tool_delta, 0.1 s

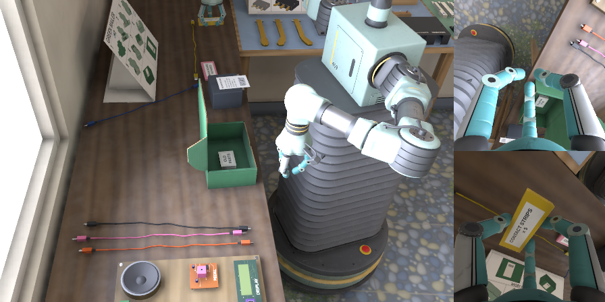R -35 973 1818, 0 100 0, 16 0 -99, 46, tips 0 -38 147, 23 14 145, -23 15 145. L 202 922 901, 0 100 0, -53 0 -85, 17, tips 0 17 147, 14 -8 147, -14 -8 146. Base. Camera 1892, 2 69 72, 100 -3 0

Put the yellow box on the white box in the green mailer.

R500507500500500498485t500511497i498492498m500493499 L500500500500500500501t500500500i500501500m500500500 B500500500
